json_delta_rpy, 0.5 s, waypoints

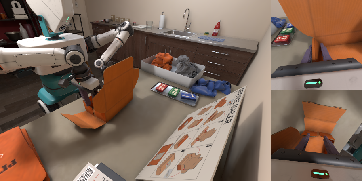R 476 -95 82, 0 10 -99, -100 -7 -1, 64. L 510 132 38, 85 5 -53, 6 -100 0, 35. Base. Camera 904 -347 495, -48 67 -57, 81 59 2

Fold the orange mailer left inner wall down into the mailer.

{"right": {"position": {"x": 0.1, "y": -0.4, "z": -7.8}, "rotation": {"roll": -0.2, "pitch": 0.4, "yaw": 0.0}}, "left": {"position": {"x": 0.9, "y": 2.0, "z": -2.3}, "rotation": {"roll": 0.0, "pitch": 0.1, "yaw": 0.1}, "grip": 0.00}}
